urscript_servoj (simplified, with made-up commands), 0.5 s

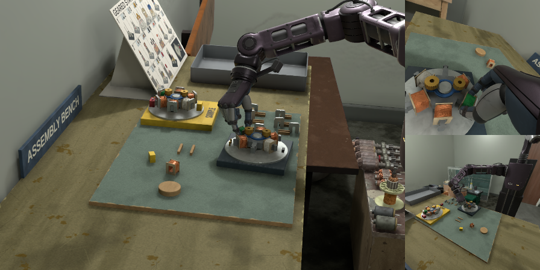R joints 85 67 -106 78 137 -62 -59, 458 -300 64, -27 18 -95, 54 84 0, 10, tips 14 23 104, 14 54 106, 6 38 53, -8 36 47, -18 35 43. Torso joints 677. Base. Camera 245 1136 734, 19 -88 -43, -97 -22 3
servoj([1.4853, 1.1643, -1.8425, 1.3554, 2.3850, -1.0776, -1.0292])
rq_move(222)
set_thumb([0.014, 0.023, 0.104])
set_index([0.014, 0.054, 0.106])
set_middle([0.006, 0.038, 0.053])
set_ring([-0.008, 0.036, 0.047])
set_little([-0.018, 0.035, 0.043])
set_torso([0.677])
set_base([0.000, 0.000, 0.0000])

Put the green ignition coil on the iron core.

servoj([1.4900, 1.1968, -1.8453, 1.4346, 2.3601, -1.0443, -0.9921])
rq_move(255)
set_thumb([0.015, 0.038, 0.100])
set_index([0.015, 0.038, 0.101])
set_middle([0.006, 0.037, 0.053])
set_ring([-0.008, 0.035, 0.047])
set_base([0.000, 0.000, -0.0004])
